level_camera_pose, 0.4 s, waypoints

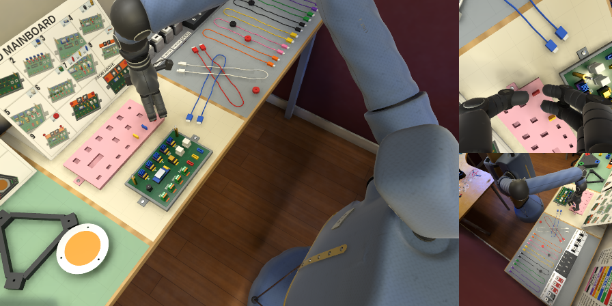R -204 820 651, 6 100 -3, 39 -5 -92, 21, tips 0 -22 159, 15 21 160, -15 21 160. Base. Camera 1618, 2 85 52, 100 -3 0
R449705413506600497539495408021t500500500i500500500m500500500 B500500500

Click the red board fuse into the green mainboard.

R449707412507600501593494465021
